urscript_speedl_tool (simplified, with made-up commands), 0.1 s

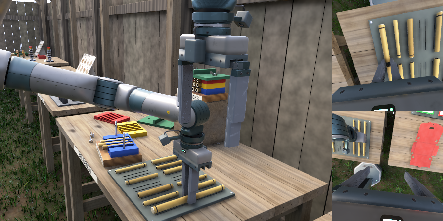R 77 174 502, 0 100 0, 51 0 -86, 128. L 78 480 746, 0 100 0, -50 0 87, 18. Base. Camera 495, 1 28 96, 100 -2 0

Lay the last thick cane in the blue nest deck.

right: speedl(in_tool([0.000, 0.000, 0.000, 0.00, 0.00, 0.00]), a=5)
right: rq_move(0)
left: speedl(in_tool([0.007, 0.018, -0.090, -0.01, 0.01, 0.09]), a=5)
left: rq_move(236)
set_base([0.000, 0.000, 0.00])
